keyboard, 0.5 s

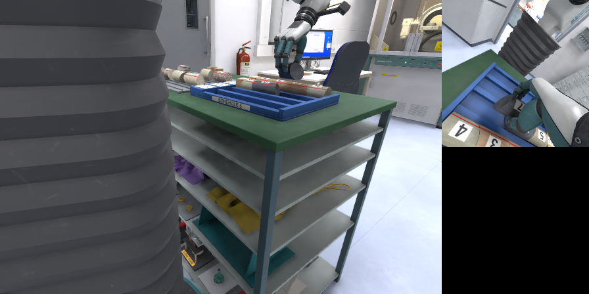R 208 75 755, -7 100 -6, -76 -9 -64, 42, tips 15 18 124, 23 75 125, 6 75 125, -10 43 56, -22 42 50. Base. Camera 1060, 0 41 91, 100 -1 0

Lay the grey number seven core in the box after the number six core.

> d1 f37 s2 x15
